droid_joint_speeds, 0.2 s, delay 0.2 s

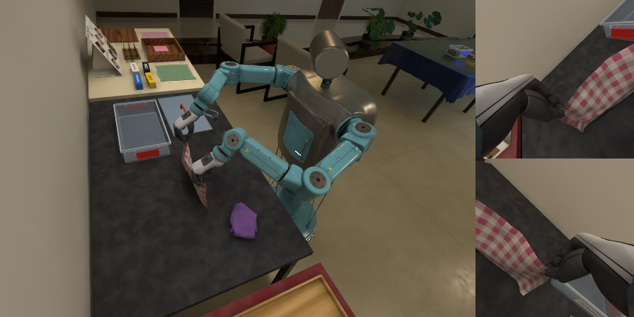R joints 99 24 -84 80 57 -75 58, 657 -112 164, 0 0 -100, 100 0 0, 0, tips 16 38 125, 22 49 125, 5 47 125. L joints 89 25 -67 82 48 -82 50, 657 133 166, 0 0 -100, -100 0 0, 0, tips 16 -39 125, 23 -52 126, 6 -48 126. Torso joints 240. Base. Camera 837 677 850, -36 -62 -69, -91 39 12

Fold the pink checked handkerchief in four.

[-0.15, 0.28, -0.11, 0.78, -0.64, 0.00, 0.63, 1.00, 0.000, 0.000, 0.000, 0.000, 0.000, 0.000, 0.000, 0.000, 0.000, -0.27, 0.31, -0.08, 0.78, -0.52, 0.08, 0.49, 1.00, 0.000, 0.000, 0.000, 0.000, 0.000, 0.000, 0.000, 0.000, 0.000, 0.000, 0.000, 0.000, 0.00]
